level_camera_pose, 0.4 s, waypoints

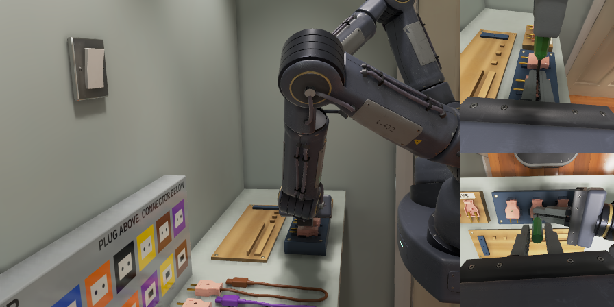R 173 258 1111, 0 100 0, -18 0 -98, 24. L 172 350 1106, 22 40 89, 97 0 -24, 4. Base. Camera 417, -1 18 98, 100 5 0
R543564528500600500482500402024 L543587527522540589597500476004 B500500500

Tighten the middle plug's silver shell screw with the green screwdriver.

R543564528500600500513500401000 L543588527522540589597500476006
